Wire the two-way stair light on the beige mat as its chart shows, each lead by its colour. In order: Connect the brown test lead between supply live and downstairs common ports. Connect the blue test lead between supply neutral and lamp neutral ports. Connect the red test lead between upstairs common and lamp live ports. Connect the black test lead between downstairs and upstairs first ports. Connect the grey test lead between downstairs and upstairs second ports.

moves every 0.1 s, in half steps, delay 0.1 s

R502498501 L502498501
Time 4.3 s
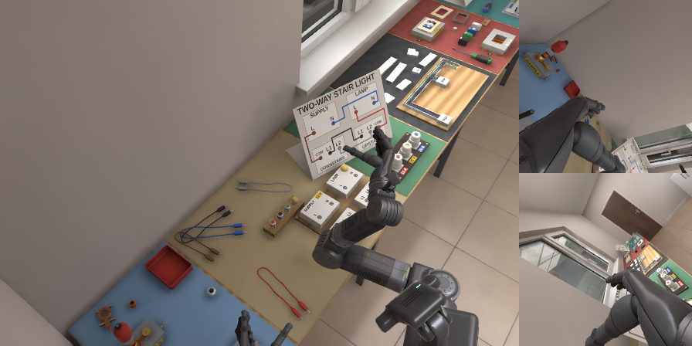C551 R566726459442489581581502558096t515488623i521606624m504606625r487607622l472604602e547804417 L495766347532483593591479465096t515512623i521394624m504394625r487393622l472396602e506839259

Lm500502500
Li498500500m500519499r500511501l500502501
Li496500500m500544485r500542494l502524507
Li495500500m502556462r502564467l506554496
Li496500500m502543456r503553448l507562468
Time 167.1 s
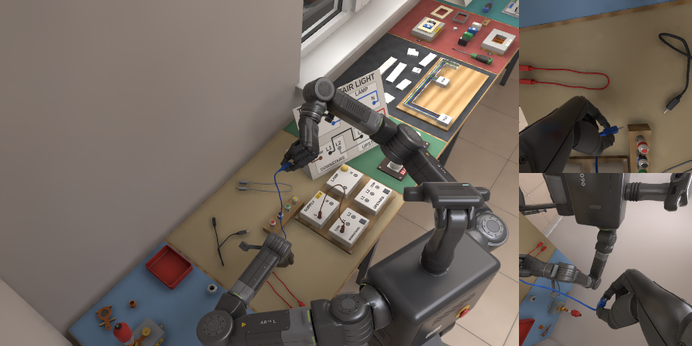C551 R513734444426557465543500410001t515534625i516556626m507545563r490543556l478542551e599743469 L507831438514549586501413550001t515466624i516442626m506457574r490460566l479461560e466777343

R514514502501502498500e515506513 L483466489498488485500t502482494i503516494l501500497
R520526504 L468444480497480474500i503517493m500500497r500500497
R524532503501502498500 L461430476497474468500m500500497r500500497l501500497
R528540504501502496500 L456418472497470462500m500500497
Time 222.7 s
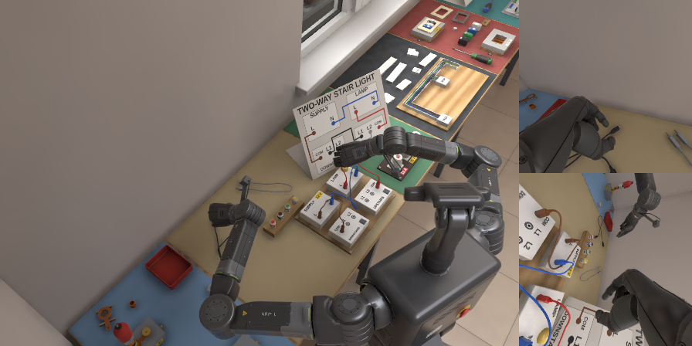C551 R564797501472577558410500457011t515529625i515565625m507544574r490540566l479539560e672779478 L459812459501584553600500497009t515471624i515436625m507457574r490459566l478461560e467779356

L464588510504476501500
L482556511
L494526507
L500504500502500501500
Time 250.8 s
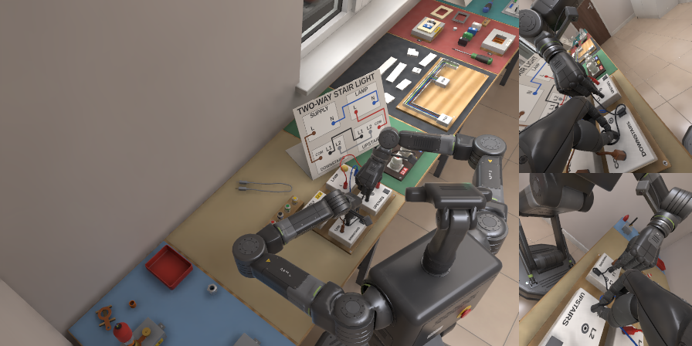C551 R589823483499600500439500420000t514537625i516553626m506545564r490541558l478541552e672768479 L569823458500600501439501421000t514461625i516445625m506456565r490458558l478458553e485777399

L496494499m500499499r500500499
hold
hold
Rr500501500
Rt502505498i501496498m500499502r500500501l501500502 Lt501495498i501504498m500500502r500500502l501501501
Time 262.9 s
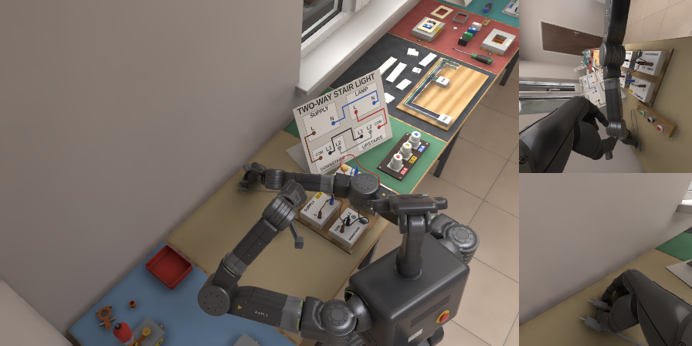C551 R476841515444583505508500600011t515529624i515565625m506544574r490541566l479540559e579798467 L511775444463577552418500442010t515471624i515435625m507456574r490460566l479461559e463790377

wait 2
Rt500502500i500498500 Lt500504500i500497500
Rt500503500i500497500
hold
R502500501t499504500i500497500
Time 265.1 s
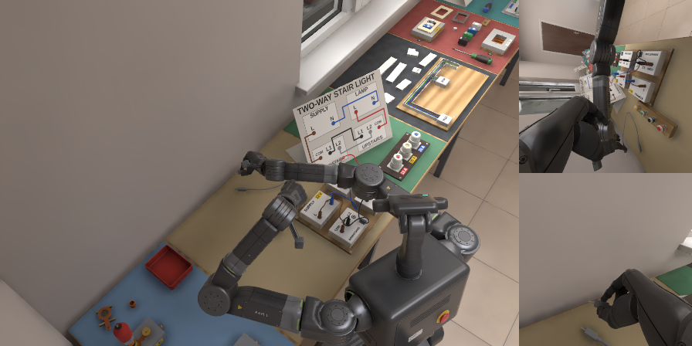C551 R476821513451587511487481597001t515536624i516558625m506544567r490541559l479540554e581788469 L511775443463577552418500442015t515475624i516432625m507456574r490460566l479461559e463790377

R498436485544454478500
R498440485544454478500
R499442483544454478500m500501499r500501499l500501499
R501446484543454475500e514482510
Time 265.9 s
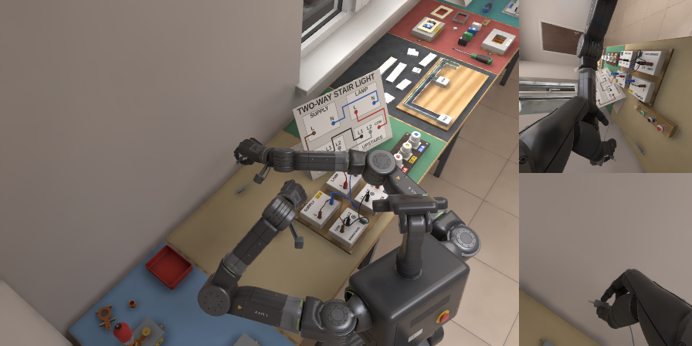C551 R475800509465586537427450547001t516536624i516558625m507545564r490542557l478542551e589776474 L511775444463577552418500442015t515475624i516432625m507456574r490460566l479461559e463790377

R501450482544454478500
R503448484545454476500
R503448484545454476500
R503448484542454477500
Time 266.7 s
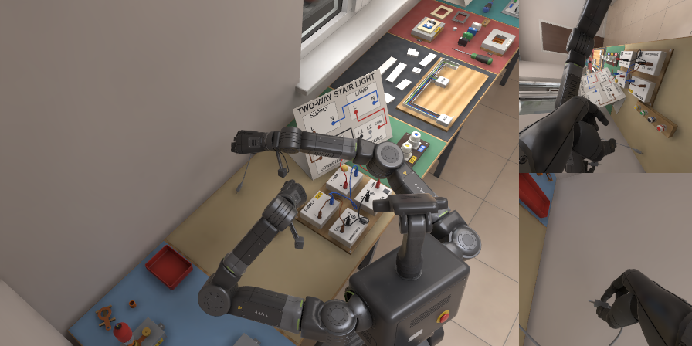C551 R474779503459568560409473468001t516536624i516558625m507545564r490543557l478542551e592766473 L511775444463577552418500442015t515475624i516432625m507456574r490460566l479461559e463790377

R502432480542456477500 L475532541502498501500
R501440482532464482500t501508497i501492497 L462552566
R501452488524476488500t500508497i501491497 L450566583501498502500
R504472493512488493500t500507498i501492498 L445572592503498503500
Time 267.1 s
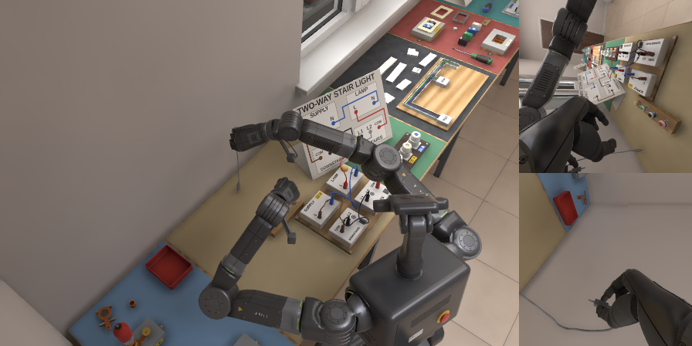C551 R473767500451559564419496441001t517536624i516558625m507545563r489543556l478542551e587762468 L505782453463577552419500442015t515475624i516432625m507456574r490460566l479461559e463795376

Ri501493498 L443574594
L443574594505498504500
L444574592
R502498499502500501500 L444574590503496503500
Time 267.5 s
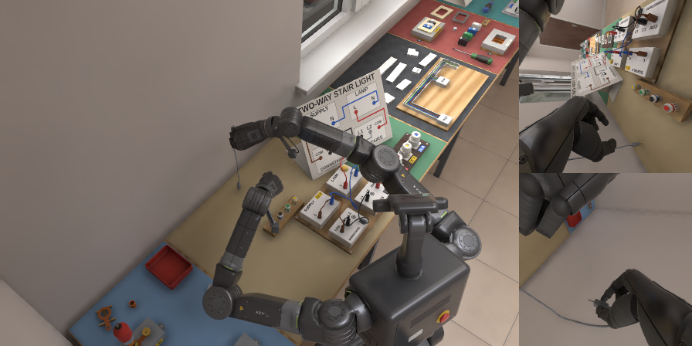C551 R473765500450558565421500439001t517536624i516558625m507545563r489543556l478542551e585761466 L493797471461575553420500440015t515475624i516432625m507456574r490460566l479461559e465805378

L444576590
L444578590503498503500
L448576583505498504500
L460564565
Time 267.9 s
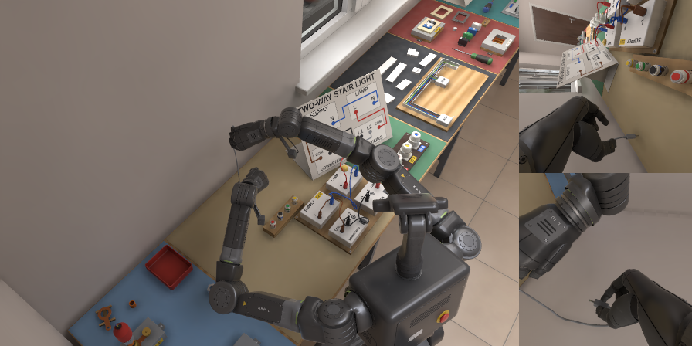C551 R473765500450557565421501439001t517536624i516558625m507545563r489543556l478542551e585761465 L482813488459574553421500439015t515475624i516432625m507456574r490460566l479461559e468812384

L472544544
L487522521
L498504508
hold
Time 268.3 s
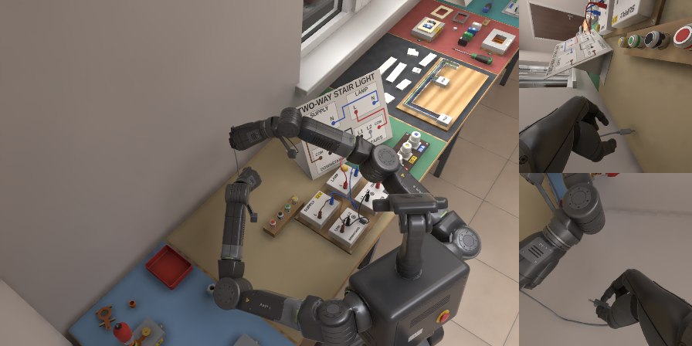C551 R473765500450557565421501439001t517536624i516558625m507545563r489543556l478542551e585761466 L476821496458573554421500439015t515475624i516432625m507456574r490460566l479461559e471815388

hold
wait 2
R505498497
hold
R507498498 L504496499
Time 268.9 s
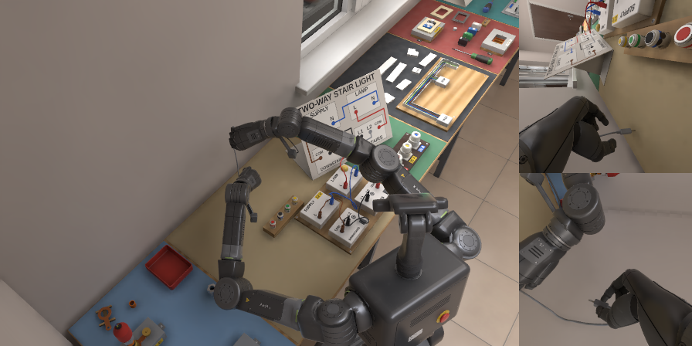C551 R473765500450557565421501439001t517536624i516558625m507545563r489543556l478542551e585761466 L476821496458573554421500439015t515475624i516432625m507456574r490460566l479461559e471815388

hold
hold
hold
L500526513500510513500
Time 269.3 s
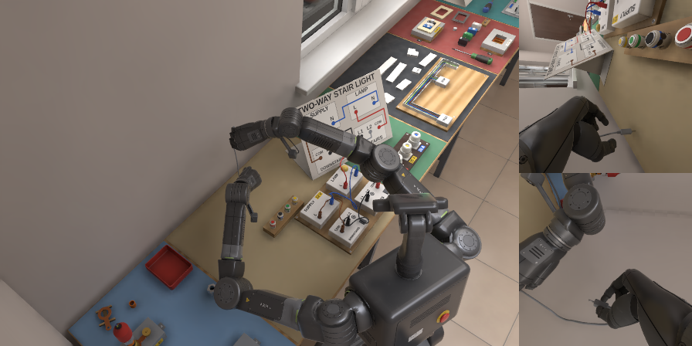C551 R473765500450557565421501439001t517536624i516558625m507545563r489543556l478542551e586761466 L476821496458573554421500439015t515475624i516432625m507456574r490460566l479461559e471815388

L496554526503520526500
L491570537502524528500
L485560537501518523500
L485542531502510513500
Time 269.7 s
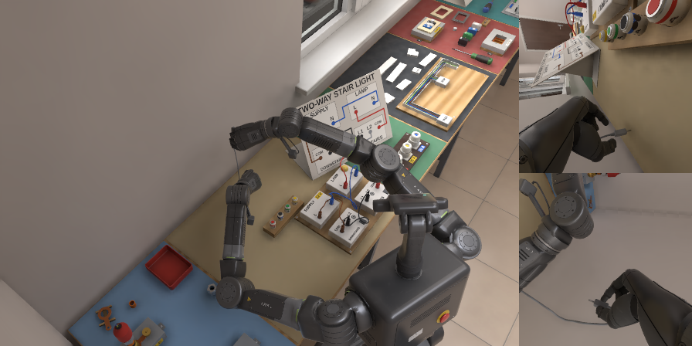C551 R473765500450557565421501439001t517536624i516558625m507545563r489543556l478542551e586761466 L475829501455567559416490447015t515475624i516432625m507456574r490460566l479461559e473818390

L489524522
L492510512
L496504505499500502500
L499500502
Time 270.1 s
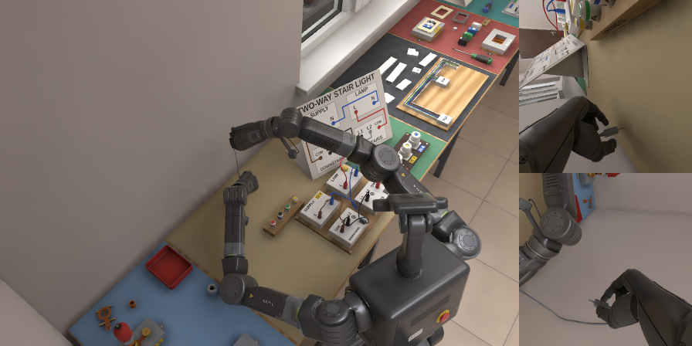C551 R473765499450557565421501439001t517536624i516558625m507545563r489543556l478542551e586761466 L472835506454564562414486451015t515475624i516432625m507456574r490460566l479461559e475819393

L502498501
hold
hold
Lt500494500i500504500
hold
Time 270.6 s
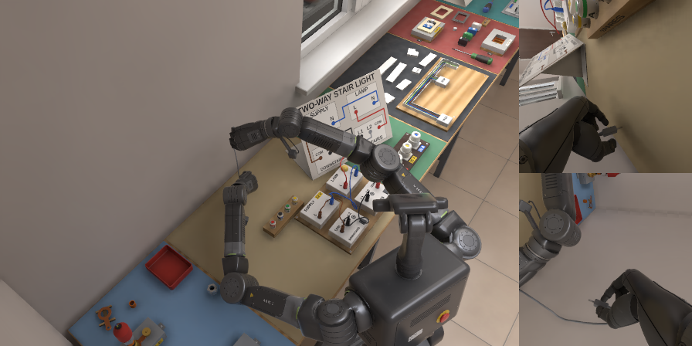C551 R473765500450557565421501439001t517536624i516558625m507545563r489543556l478542551e586761466 L472836506454564561414485451015t515475624i516432625m507456574r490460566l479461559e476819393

hold
Rt499507498i501492497m500500501 Lt500495500i500504500
Lt500496500i500504500
Lt500496500i500504500
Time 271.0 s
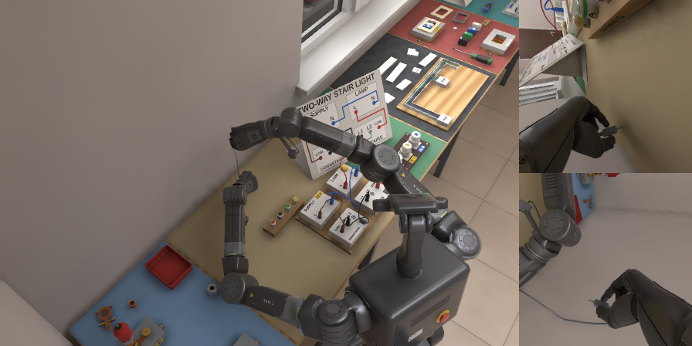C551 R473765500450557565421501439001t516535624i516558625m507545563r489543556l478542551e586761466 L472836506454564561414485451006t515468624i516437625m507456574r490460566l479461559e476819393

Lt500496500i500504500
Lt499496500i500504500
Lt500499500i500501500
Lt500494498i501506498r500500499
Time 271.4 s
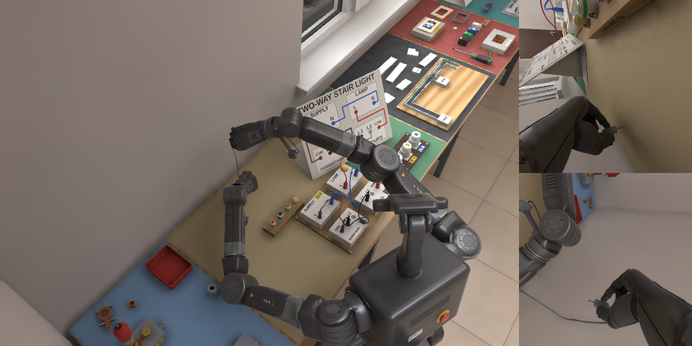C551 R473765500450557565421501439001t516535624i516558625m507545563r489543556l478542551e586761466 L472836506454564561414485451001t515465625i516440626m507456574r490460566l479461559e476819393

Lt501487495i502513495m500500497r500500497l500500498
Lt502482493i503517493
Lm500500497r500500497l501500497
Lt502483494i503517494m500500497r500500497
Lm500500497r500500497l501499498
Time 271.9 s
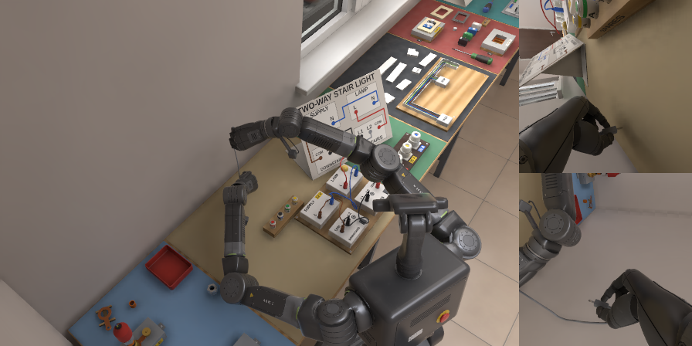C551 R473765500450557565421501439001t516535624i516558625m507545563r489543556l478542551e586761466 L472836506454564561414485451000t515463624i516442625m507456571r490460564l479461557e476819393

Lm500500497r500500497l500500498
hold
R505496497 L502494499m500500497r500500497l500500498
R506480493e487512494 L504480499e507494504
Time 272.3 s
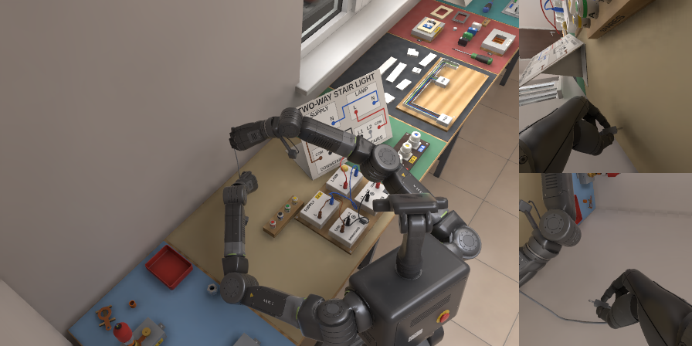C551 R473765499450557565421501439001t516535624i516558625m507545563r489543556l478542551e586761466 L472836506454564561414485451000t515463624i516442625m507456568r490460560l479460554e476819393

R506460493501500502500e477512481 L505460497502500501500e519482506
R506450495e467500465 L505448497m500500497r500499498l500499498e529470507
R506456500e467486455 L503454497e533466508
R504478501499500498500t500508497e469488457 L502476499498500499500e530480511
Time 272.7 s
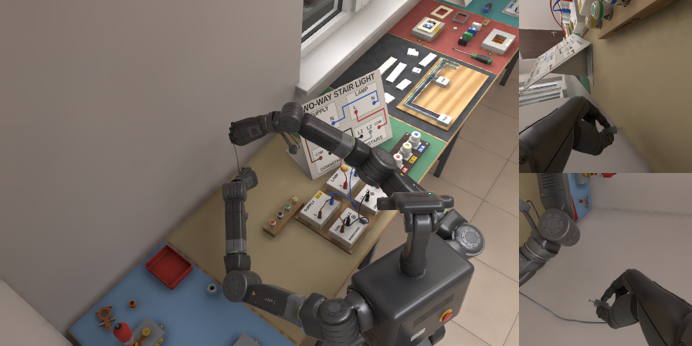C551 R473757499449556565421500439001t516535624i516558625m507545563r489543556l478542551e583762463 L472828506454563562414486451000t515463624i516442625m507456565r490460558l479460552e478816393

R501500504t500508498e476498470 L501498502t503483494m500499499r499499499l500499499e522498511
Re486506485 Le510506507
hold
Lr500498499
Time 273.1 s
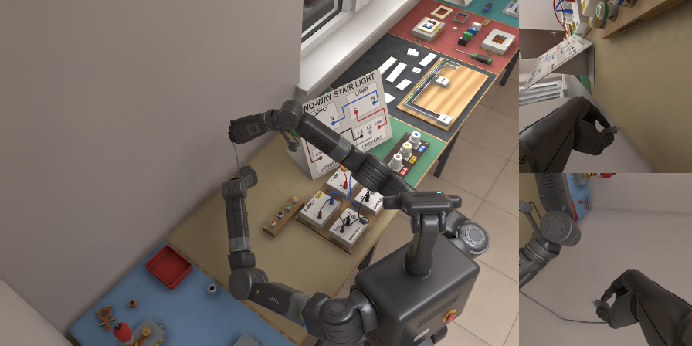C551 R473757500450558564421501438001t516535624i516558625m507545563r489543556l478542551e578761457 L472828507454564561414486451000t515463624i516442625m507455563r490459556l478458551e482814395

hold
hold
hold
R525502499
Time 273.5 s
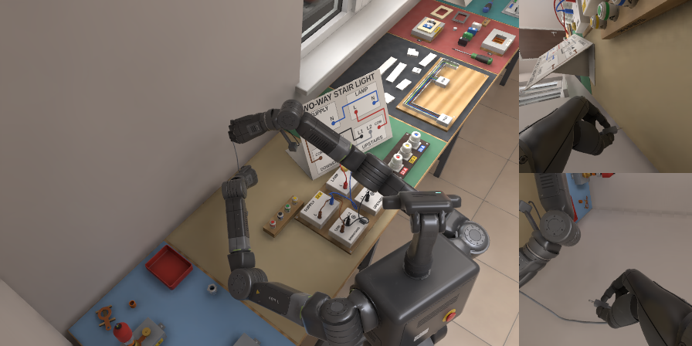C551 R473757499450557565421501439001t516535625i516558625m507545563r489543556l478542551e578761458 L472827506454564562414486451000t515463624i516442625m507455563r490457556l478458551e482814395

R549508498e546552564
R574518497499498502500e572562588
R592524492499496502500t501510497i502491497e583566585
R608528488500494500500t501512496i502488496e586574576 L503494497
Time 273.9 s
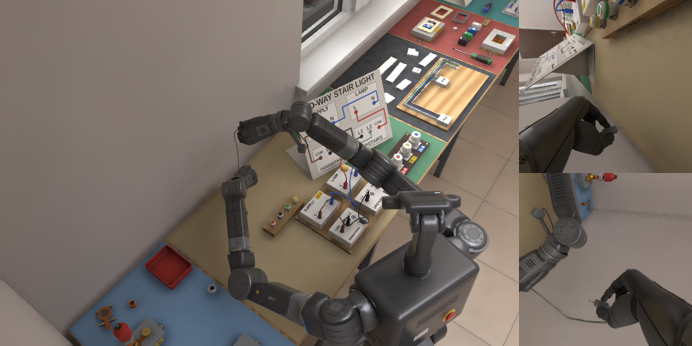C551 R482759499449557565421500438001t516535625i516558625m507545563r489543556l478542551e586769468 L472827507454564562414486451000t515463624i516442625m507455563r490457556l478458551e482814395

R623532486500494500500t501514495i502487495m500500499e593578567 L506474495
R637532488500492500500t501515494i502485494 L511442493
R648532487500492500500t501517494i503483494 L533402487502496501500
R651530489502492501500 L561380478502492499500
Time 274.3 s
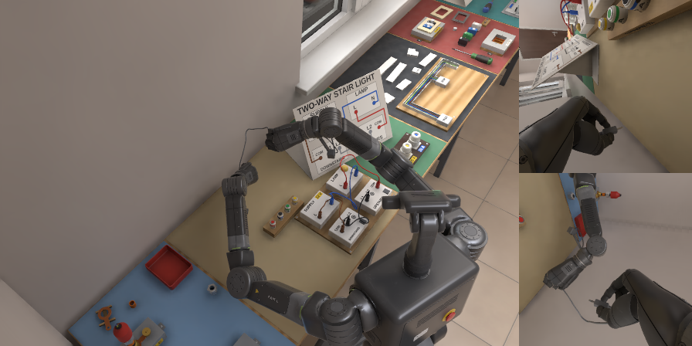C551 R506765497446556563424500435000t516536624i516558625m507545563r489543556l478542551e604784482 L473821506454564562414486451000t515463624i516442625m507455563r490457556l478458551e481813395

R652532487502490501500 L587372467504486499500
R650536488500490500500 L601382461504482499500
R647538489501490498500 L614400454507480498500
R645540489501490498500 L622414453507478498500
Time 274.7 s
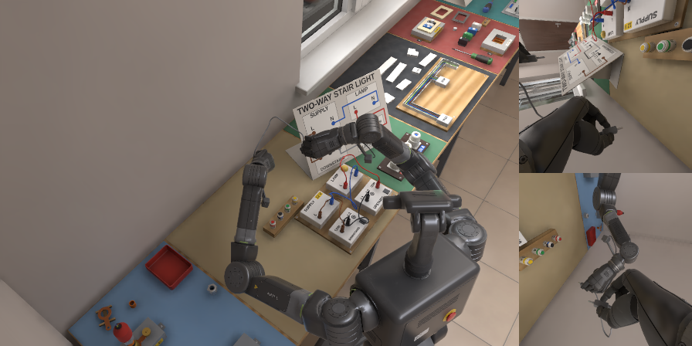C551 R534772494442555560428500430000t516536624i517558625m507545562r489543556l478542551e628797488 L489798499448562559419488442000t515463624i516442625m507455563r490457556l478458551e480806397

R643544488502490501500 L632428449509476497500
R641548488502490501500 L635442446509474497500
R637556488502490501500 L639460445509474497500
R634564490501490498500 L640474443509474497500
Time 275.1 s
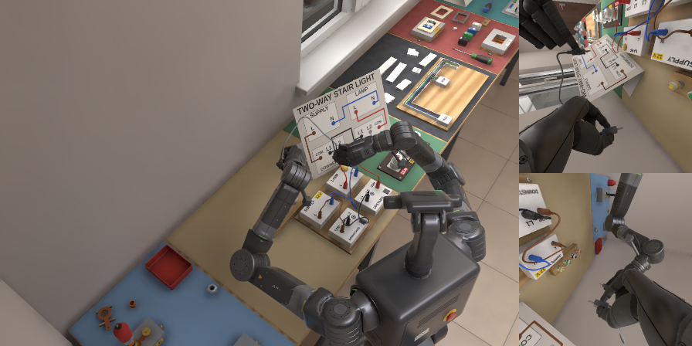C551 R561782492438553557433501426000t516536624i517558625m507545562r489543556l478542551e655807485 L514785489440560554430493429000t515463624i516442625m507455563r490457556l478458551e484802404

R620572490501492498500 L632494447509474498500e548458556
R601576490500494500500 L619508452507478498500e537438544
R586582490502494501500e605536406 L607520455507480498500e534424539
R574592491e566566405 L603532455506482495500e544424542
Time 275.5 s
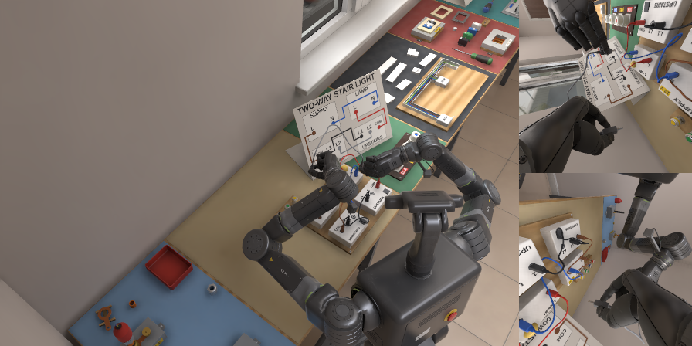C551 R583796490435553554437501422000t516536624i517558625m507545562r489543556l478542551e682814470 L539784480433557547442498419000t515463624i516442625m507455563r490457556l478458551e493794415

R564600494501496498500e518602403 L602542457505482497500e556424544
R554602495t502516494i502483493e497604405 L604556458505482497500e574422545
R536588498500498500500 L609578457507480498500e597420547
R520568497 L604604458506480495500e610434545
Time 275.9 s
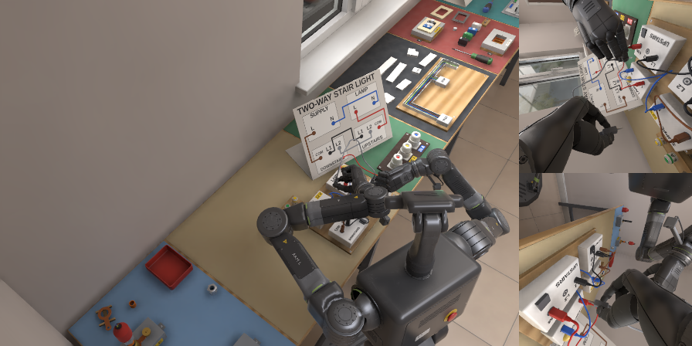C551 R595815489433553553439502421000t516536624i516558625m507545562r489543556l478542551e689830452 L559793472428556541452502412000t515463624i516442625m507455563r490457556l478458551e503779423

R509542498t503515495i503485494 L584620464505482497500e607482540
R503524497t502510497i502490496l500500499 L556616473505486497500e587522530
Rt501507498i501493498 L532594482e555538518
R498500499501500498500 L515560490
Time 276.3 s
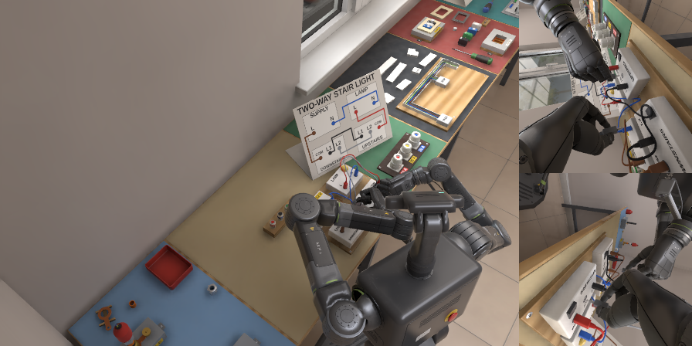C551 R597823489433552552439502420001t517536624i516558625m507545562r489543556l478542551e690837443 L574816465424555535462506408000t515463624i516442625m507455563r490457556l478458551e523774431

Rl501500500 L506536495
Ri501492497m500500501 L503520497
L501508498
L501502498
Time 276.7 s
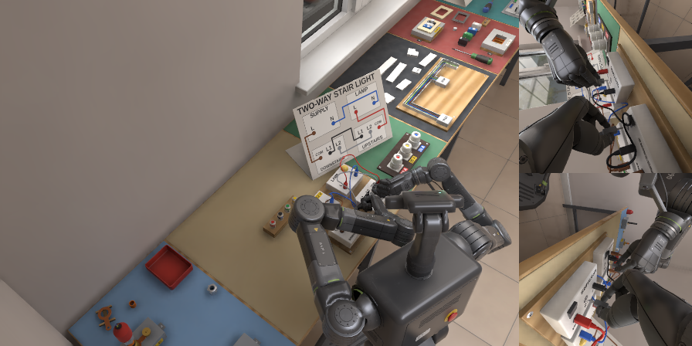C551 R597823489433553552439502420001t517536624i516558625m507545563r489543556l478542551e690836443 L576823465424555535462506408000t515463624i516442625m507455563r490457556l478458551e526778432

hold
L499498498
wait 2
R497496497
R495496496 L495498496
hold
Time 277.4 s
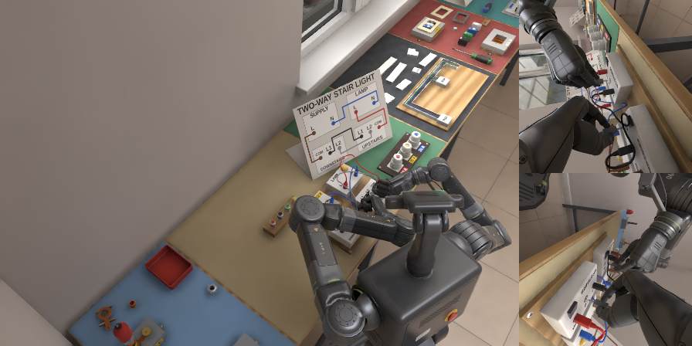C551 R597823489433553552439502420001t517536624i516558625m507545563r489543556l478542551e690836443 L576823465425556535462506408000t515463624i516442625m507455563r490457556l478458551e526779432

R496498499
hold
hold
R499498498
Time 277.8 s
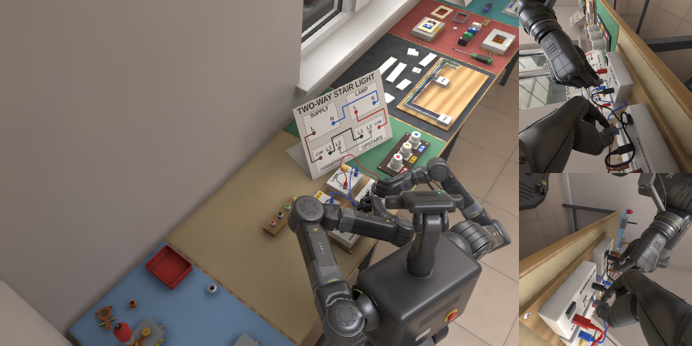C551 R596823489433553552439502420001t517536624i516558625m507545563r489543556l478542551e690836444 L575823464425556535462506408000t515463624i516442625m507455563r490457556l478458551e526779432

R499500498501500498500 L501500498e504510501
R499502498500500494500 L502504501498500499500e502518501
R501504498500500492500 L501506502e502520501
R501502498 L499504502
R499504498 L498504499
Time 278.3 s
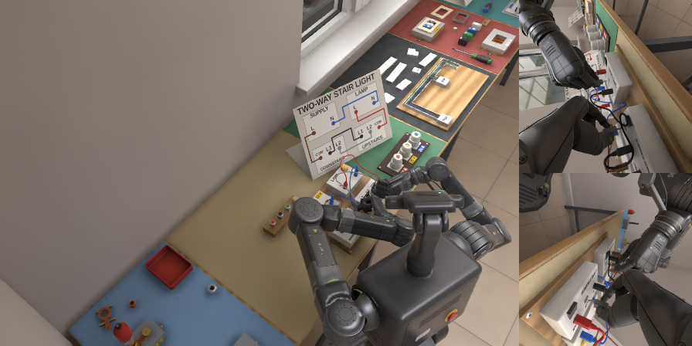C551 R597824489435555552440504420001t517536624i516558625m507545563r489543556l478542551e690835445 L576824465425556534462505408000t515463624i516442625m507455563r490457556l478458551e526781432

R499504498 L499504498
R499504498t499507498l500500501 L499506498t504483494
R499504498 L501506498
R499506498 L501506498
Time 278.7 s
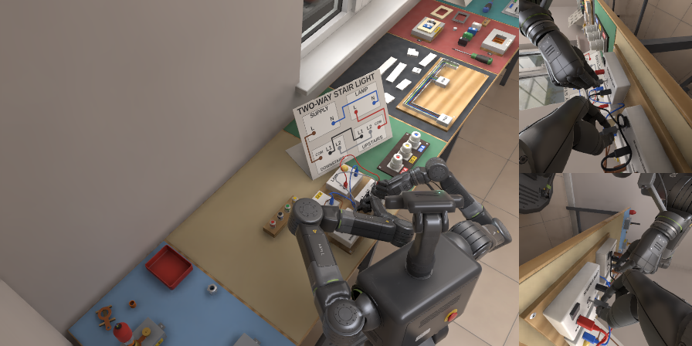C551 R597825489435555552440505420001t517536624i516558625m507545563r489543556l478542551e690835444 L576825465425556534462505408000t516463624i516442625m507455563r490457556l478458551e526782432

R498510499 L499508498e502514501
R498514499 L496514499e500522500
R498518501t501508497i501491497 L496520499e498528499
R498518501t503510497i502490497 L496518501e501522498
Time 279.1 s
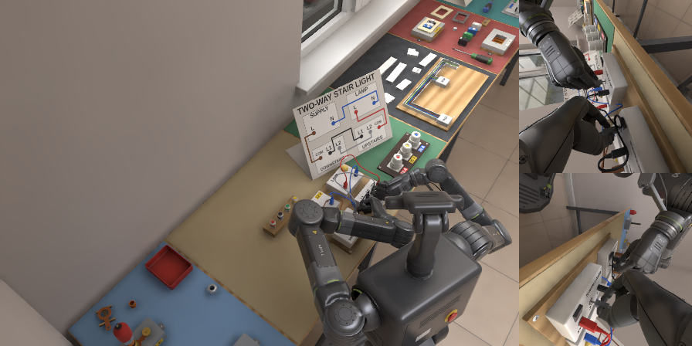C551 R597827489435555553440505420001t514536624i516558625m507545563r489543556l478542551e690836443 L576827465425556534462506408000t516463624i516442625m507455563r490457556l478458551e526785432

R498512501t504512496i502488496
Rt504513496i502486495l501500500
Rt504515495i502485494m500500499 Lt502482494i503517493
Rt505517494i503483493
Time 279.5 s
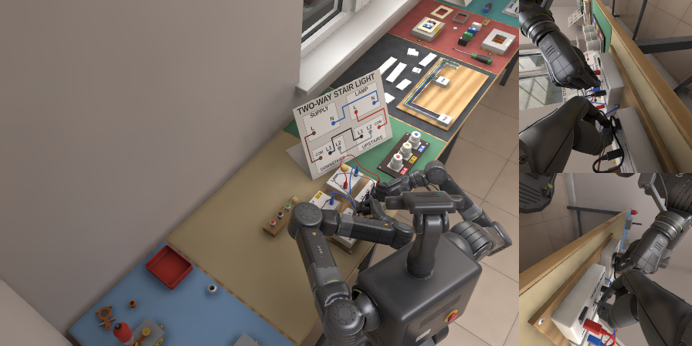C551 R597829489435555553440505420001t514536624i516558625m507545563r489543556l478542551e690837442 L576829465425556535462506408000t514463624i516442625m507455563r490457556l478458551e526787431

L496502499
L496488499
L496476499e504474501
L498470501e506466502
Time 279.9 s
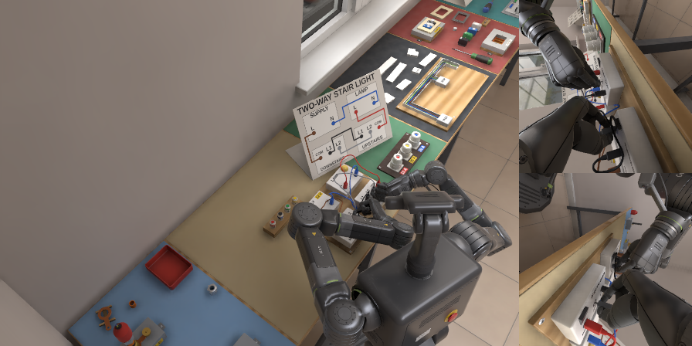C551 R597829489435555553440505420000t514536624i516557625m507545562r489543556l478542551e690837442 L576828465425556534462506408000t514463624i516441625m507455563r490457556l478458551e525787431

L500470500e506470502
L501482498
L499494498
hold
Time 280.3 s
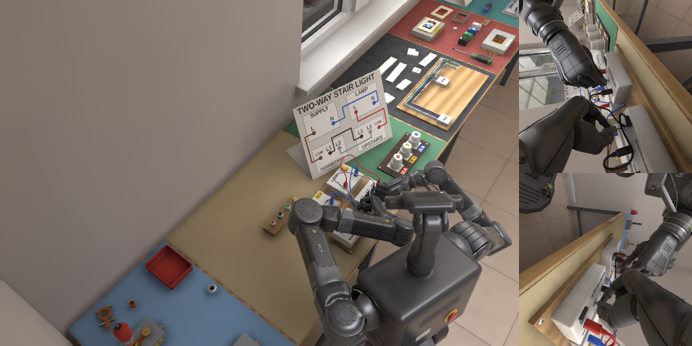C551 R596829489435555553440505420000t515536624i516557625m507545562r489543556l478542551e690837442 L576824465425556534462506408000t515463624i516442625m507455563r490457556l478458551e526782432

hold
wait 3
Rt506517494i503484494
hold
hold
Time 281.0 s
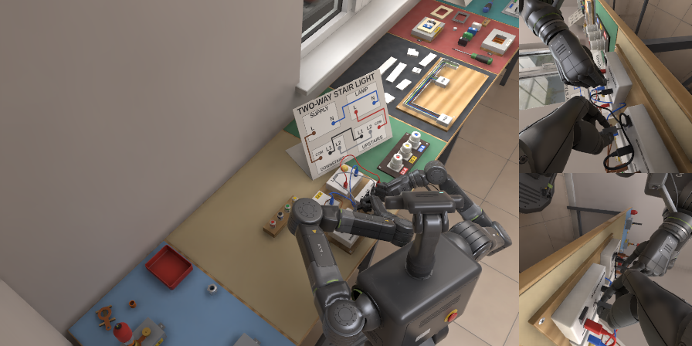C551 R596829489435555553440505421000t515536624i516557625m507545562r489543556l478542551e690837442 L575824465425556534462505408000t515463624i516442625m507455563r490457556l478458551e525782432

L498500499502500501500
L500500500504500501500
L500502500
hold
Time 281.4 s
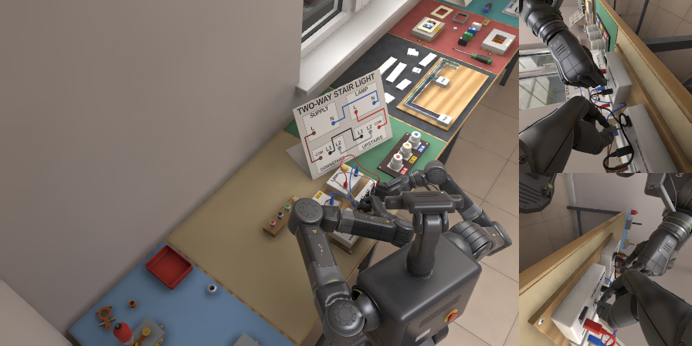C551 R596829489435555553440505421000t516536624i517557625m507545562r489543556l478542551e690837442 L576824465424555535462506408000t515463624i516442625m507455563r490457556l478458551e526782432

L499504498
L499504498
L498506499
L498506499
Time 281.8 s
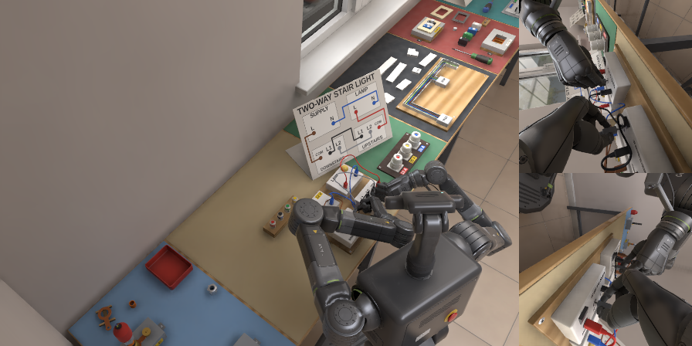C551 R596829489435555553440505421000t516536624i517557625m507545562r489543556l478542551e690837442 L576825465424555535462507408000t515463624i516442625m507455563r490457556l478458551e526782432

L498508499
L498508499
hold
hold
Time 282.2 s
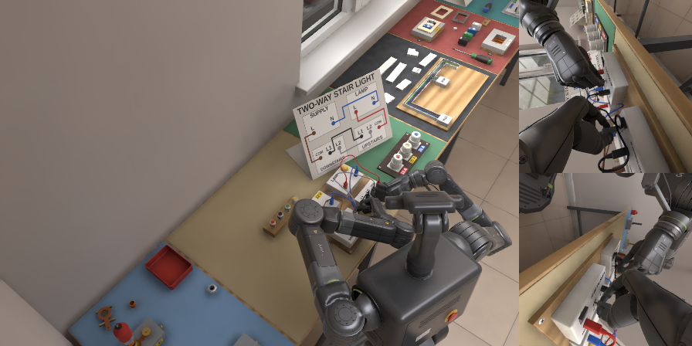C551 R597829489435555553440505421000t516536624i517557625m507545562r489543556l478542551e690837442 L576826465424555535462507408000t514463624i516442625m507455563r490457556l478458551e526783432

hold
L497504497504500501500t504482493i503518493e506494502
Rt506517494 L497508495508500502500e512486503
L497512495
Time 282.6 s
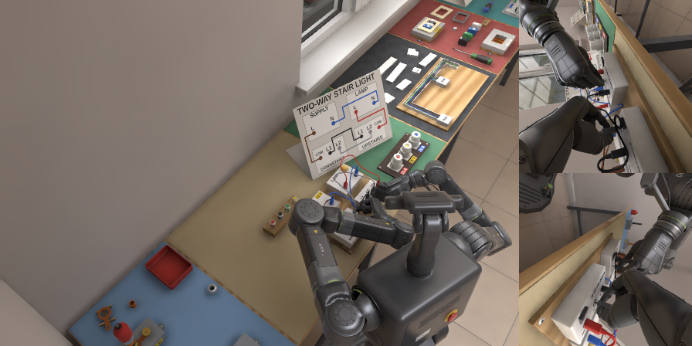C551 R596829489435555553439505421000t516536624i517557625m507545562r489543556l478542551e690837442 L576827465424554536462508408000t514463624i516442625m507455563r490457556l478458551e526783432

L499512498
L498512499
hold
hold
